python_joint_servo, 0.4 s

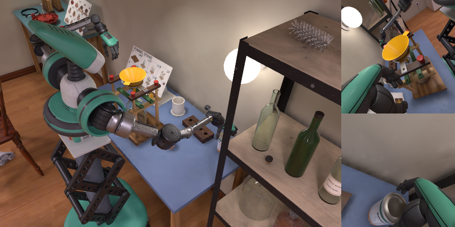R joints 57 34 -55 50 40 -47 34, 668 -343 845, 0 0 -100, 97 -25 0, 86, tips 15 -4 124, 24 97 126, 6 98 126, -10 40 66, -21 39 59. L joints 78 96 -59 112 128 -83 -55, 347 343 1149, -1 1 -100, -27 96 1, 36, tips 15 -21 124, 24 -72 125, 7 -73 125, -10 -40 66, -21 -40 59. Torso joints 325. Base. Camera -300 -1093 2045, 46 60 -66, 80 -60 1
right.servo_j([0.991, 0.588, -0.968, 0.879, 0.693, -0.829, 0.593])
right.gripper.move(0.086)
right.move_thumb(0.015, -0.004, 0.124)
right.move_index(0.024, 0.097, 0.126)
right.move_middle(0.006, 0.098, 0.126)
right.move_ring(-0.010, 0.040, 0.066)
right.move_little(-0.021, 0.039, 0.059)
left.servo_j([1.353, 1.680, -1.032, 1.962, 2.232, -1.447, -0.959])
left.gripper.move(0.036)
left.move_thumb(0.015, -0.021, 0.124)
left.move_index(0.024, -0.072, 0.125)
left.move_middle(0.007, -0.073, 0.125)
left.move_ring(-0.010, -0.040, 0.066)
left.move_little(-0.021, -0.040, 0.059)
torso.move(0.325)
base.move(0.000, 0.000, 0.000)

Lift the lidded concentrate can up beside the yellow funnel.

right.servo_j([0.980, 0.555, -0.969, 0.814, 0.685, -0.780, 0.581])
right.gripper.move(0.053)
right.move_thumb(0.015, 0.014, 0.125)
right.move_index(0.024, 0.080, 0.126)
right.move_middle(0.006, 0.079, 0.126)
right.move_little(-0.022, 0.040, 0.059)
left.move_thumb(0.015, -0.020, 0.124)
